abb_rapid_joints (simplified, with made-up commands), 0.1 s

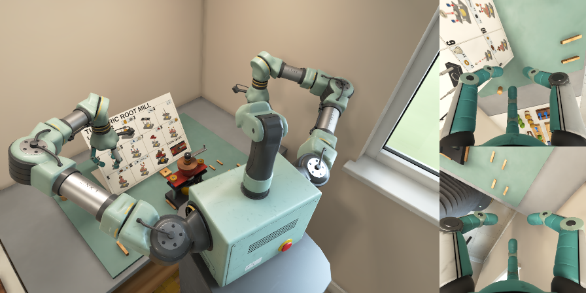R joints 116 60 -100 106 -115 121 -99, 445 -339 279, -1 2 -100, 23 -97 -2, 55, tips 0 -36 136, 30 18 137, -31 18 137. L joints 112 39 -113 92 -102 97 -138, 535 235 212, 0 -1 -100, -92 -40 0, 40, tips 0 28 146, 24 -14 146, -24 -14 147. Torso joints 378. Base. Camera -292 333 986, 61 -43 -67, -52 -85 6
T_ROB_R: MoveAbsJ [116.1,60.1,-100.2,105.7,-114.6,120.8,-98.9], v10, fine, tool0;
T_ROB_R: g_MoveTo 55.2;
T_ROB_R: Set_thumb [0.0,-35.8,136.4];
T_ROB_R: Set_index [30.4,17.9,136.8];
T_ROB_R: Set_middle [-30.8,18.1,136.8];
T_ROB_L: MoveAbsJ [112.1,38.7,-113.1,91.6,-102.2,96.8,-138.0], v10, fine, tool0;
T_ROB_L: g_MoveTo 39.8;
T_ROB_L: Set_thumb [0.0,28.0,146.3];
T_ROB_L: Set_index [24.1,-13.9,146.4];
T_ROB_L: Set_middle [-23.8,-14.3,146.7];
Set_torso [378.2];
Set_base [0.0,0.0,0.0];

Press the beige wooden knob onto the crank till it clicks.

T_ROB_R: MoveAbsJ [117.0,59.8,-101.1,105.2,-115.8,121.7,-99.9], v60, fine, tool0;
T_ROB_R: g_MoveTo 55.3;
T_ROB_R: Set_thumb [0.0,-35.5,137.0];
T_ROB_R: Set_index [30.8,17.9,137.0];
T_ROB_R: Set_middle [-31.0,18.3,136.9];
T_ROB_L: MoveAbsJ [109.8,41.1,-115.3,80.1,-102.6,96.8,-139.8], v500, fine, tool0;
T_ROB_L: Set_thumb [0.0,27.7,145.7];
T_ROB_L: Set_index [24.2,-14.0,146.4];
T_ROB_L: Set_middle [-23.8,-14.1,146.8];
Set_base [0.0,0.1,0.0];
